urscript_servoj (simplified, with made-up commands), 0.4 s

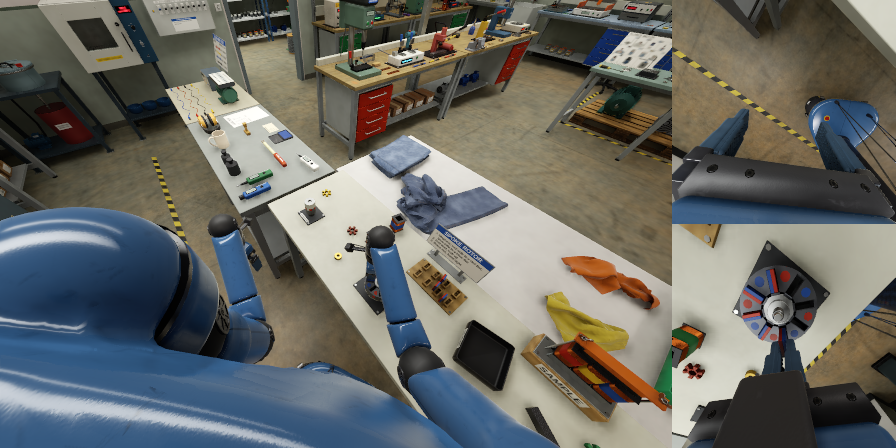R joints -35 22 85 0 -108 110, 478 60 121, 0 0 -100, -97 -25 0, 8. L joints 47 5 111 1 -112 129, 342 495 131, 5 4 -100, -7 -100 -4, 94. Torso joints 793. Base. Camera 99 31 862, 57 25 -78, 40 -92 0
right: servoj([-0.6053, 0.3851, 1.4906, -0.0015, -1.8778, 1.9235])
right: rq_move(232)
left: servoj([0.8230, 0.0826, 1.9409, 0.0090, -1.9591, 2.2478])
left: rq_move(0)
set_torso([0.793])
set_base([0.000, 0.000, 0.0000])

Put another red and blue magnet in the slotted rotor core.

right: servoj([-0.6055, 0.3810, 1.4611, -0.0017, -1.8446, 1.9234])
right: rq_move(254)
set_base([0.000, 0.000, 0.0001])
